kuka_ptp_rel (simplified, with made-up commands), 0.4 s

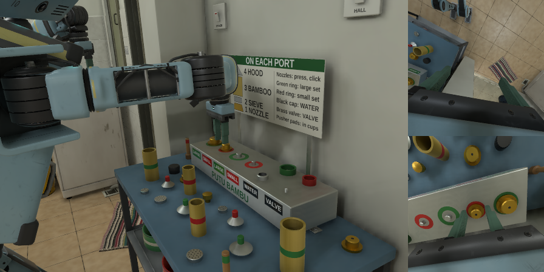R joints 115 23 -97 69 -88 84 -118, 610 -156 128, 0 -1 -100, 27 96 -1, 41. L joints 141 66 -85 124 -64 108 -117, 362 300 347, 0 1 -100, 0 100 1, 110. Torso joints 422. Base. Camera -90 -898 463, 61 73 -30, 75 -66 -7

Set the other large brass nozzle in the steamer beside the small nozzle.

R: PTP_REL {A1 -0.85, A2 3.73, A3 -2.41, A4 20.63, A5 -3.25, A6 -3.15, A7 26.35}
R: GRIP(48.6)
L: PTP_REL {A1 -0.44, A2 0.10, A3 -0.28, A4 0.10, A5 -0.34, A6 -0.30, A7 -0.15}
SET_torso({t1 2.2})
